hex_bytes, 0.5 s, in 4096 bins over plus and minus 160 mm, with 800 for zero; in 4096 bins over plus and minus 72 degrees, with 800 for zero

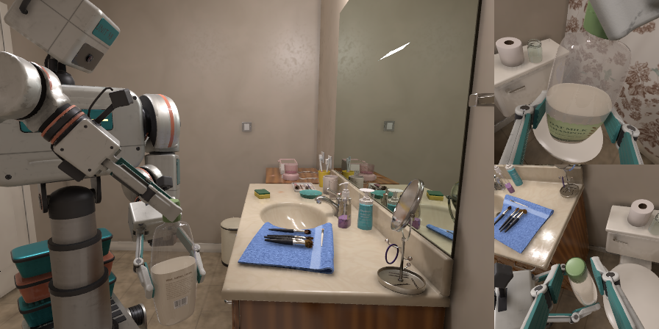R -139 143 479, 65 71 28, 40 0 -92, 45. L -131 281 482, 45 50 -74, -86 0 -52, 79. Camera 428, 0 15 99, 100 1 0

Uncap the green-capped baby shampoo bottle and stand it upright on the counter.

8008067FF7FD803802D5A8007FF80080080080083C
